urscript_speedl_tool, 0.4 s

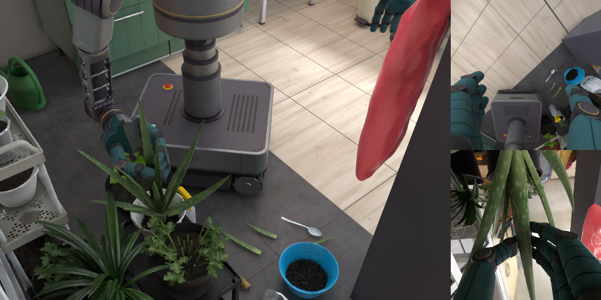R -201 920 893, 60 3 -80, 80 -9 59, 0, tips 0 -17 231, 37 13 234, 0 10 234, -37 11 234. L 590 841 1458, 0 100 0, -13 0 -99, 202, tips 0 120 232, 37 -117 234, 0 -117 234, -37 -117 234. Camera 1582, 0 69 73, 100 0 0

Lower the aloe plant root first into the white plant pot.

speedl(in_tool([0.004, -0.002, 0.001, -0.01, 0.01, 0.00]), a=5) # right
rq_move(255) # right
set_thumb([0.000, 0.000, 0.000]) # right
set_index([0.000, 0.000, 0.000]) # right
set_middle([0.000, 0.000, 0.000]) # right
set_ring([0.000, 0.000, 0.000]) # right
speedl(in_tool([0.000, 0.000, 0.000, 0.00, 0.00, 0.00]), a=5) # left
rq_move(0) # left
set_thumb([0.000, 0.000, 0.000]) # left
set_index([0.000, 0.000, 0.000]) # left
set_middle([0.000, 0.000, 0.000]) # left
set_ring([0.000, 0.000, 0.000]) # left
